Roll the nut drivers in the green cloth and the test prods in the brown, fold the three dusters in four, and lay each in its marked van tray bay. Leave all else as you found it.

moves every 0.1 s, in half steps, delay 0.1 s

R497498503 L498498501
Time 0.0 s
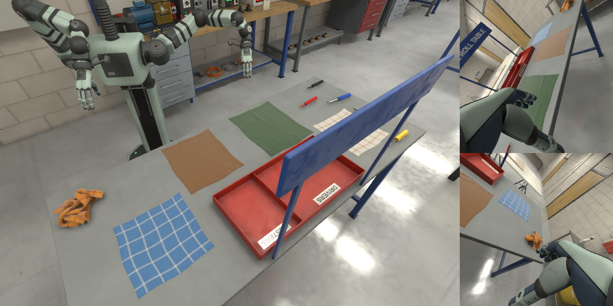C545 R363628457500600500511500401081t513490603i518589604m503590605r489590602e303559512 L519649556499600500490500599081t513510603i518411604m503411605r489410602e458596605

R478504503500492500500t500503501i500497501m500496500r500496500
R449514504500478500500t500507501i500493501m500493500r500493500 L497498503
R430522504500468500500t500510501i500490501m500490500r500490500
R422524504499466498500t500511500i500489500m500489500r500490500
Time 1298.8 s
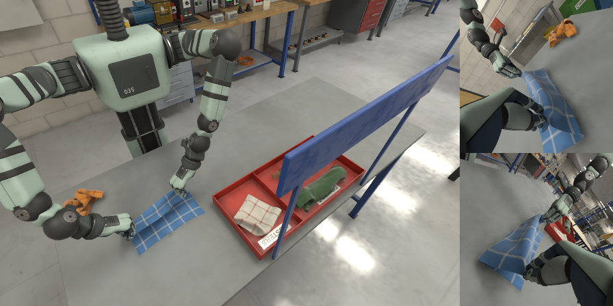C545 R422667334500600501584500555000t514530606i518542605m504541607r489538602e374562350 L459668374500600500567500574000t512462604i520454607m504467603r490462602e498563425

R514512491 L512512492e508518499
R513512489 L510512492
R511514490 L512512492
R512514492 L513512494
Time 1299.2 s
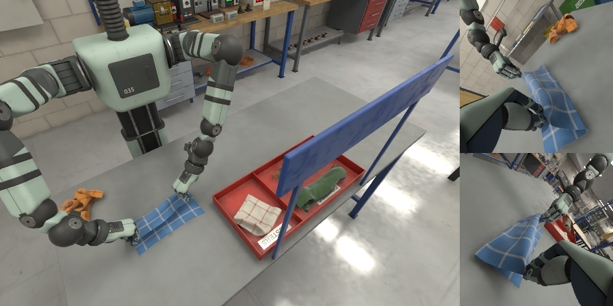C545 R425670331500600501584500555000t514530606i518542605m504541607r489538602e377568349 L462672371500600500567500574000t512462604i520454607m504467603r490462602e499567424

R512514492 L512512492
R510514492 L510514492
R510514492 L509514495
R508516493 L509514495
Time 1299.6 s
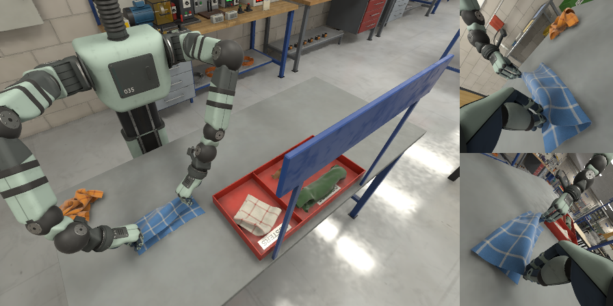C545 R427673329500600501584500555000t514530606i518542605m504541607r489538602e378572348 L464674369500600500567500574000t512462604i520454607m504467603r490462602e499569424

R508516493 L509514495
R511516494 L510514492
R509516495 L511514494
R508516493 L509514495
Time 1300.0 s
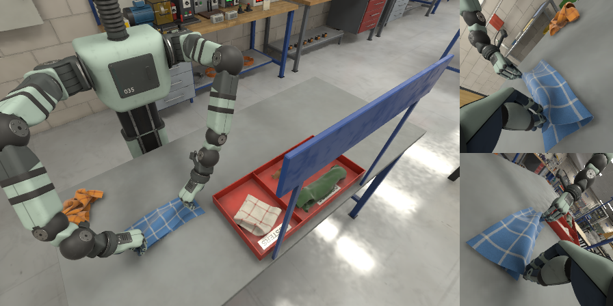C545 R430677327500600501584500555000t514530606i518542605m504541607r489538602e380577348 L466678367500600500567500574000t512462604i520454607m504467603r490462602e499573423

R508514493 L509514495
R506508498 L506510498
hold
hold
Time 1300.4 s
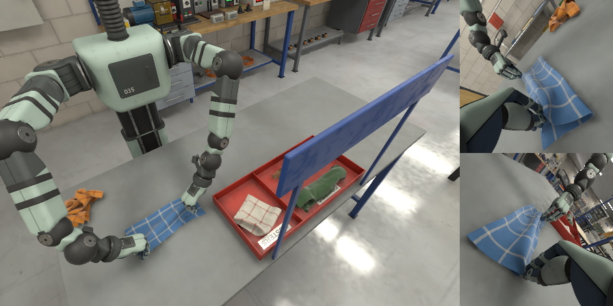C545 R431680326500600501584500555000t514530606i518542605m504541607r489538602e382581348 L467681366500600500567500574000t512462604i520454607m504467603r490462602e499576422

hold
hold
hold
hold
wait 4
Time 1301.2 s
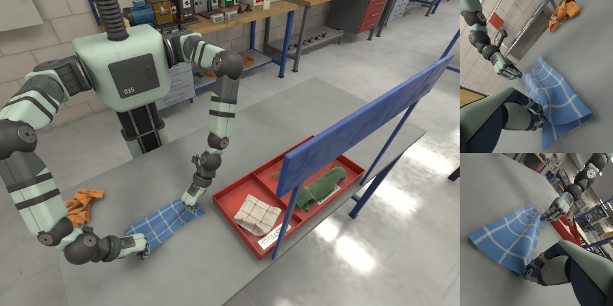C545 R431680326500600500584500555000t514530606i518542605m504541607r489538602e382581348 L467680366500600500567500574000t512462604i520454607m504467603r490462602e499576422

hold
hold
hold
hold
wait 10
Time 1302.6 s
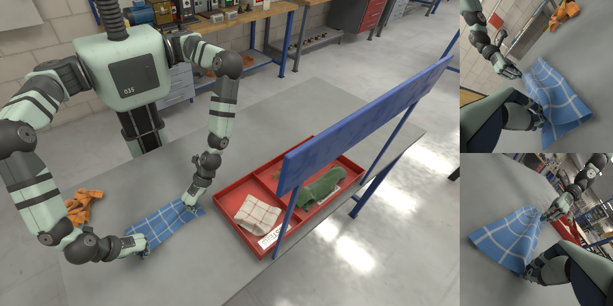C545 R431680326500600500584500555000t514530606i518542605m504542607r489538602e382581348 L467680366500600500567500574000t512462604i520454607m504467603r490462602e499576422

hold
hold
hold
hold
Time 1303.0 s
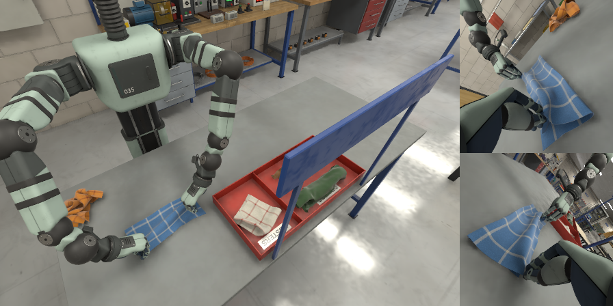C545 R431680326500600500584500555000t514530606i518542605m504542607r489538602e382581348 L467680366500600500567500574000t512462604i520454607m504467603r490462602e499576422

hold
hold
hold
hold
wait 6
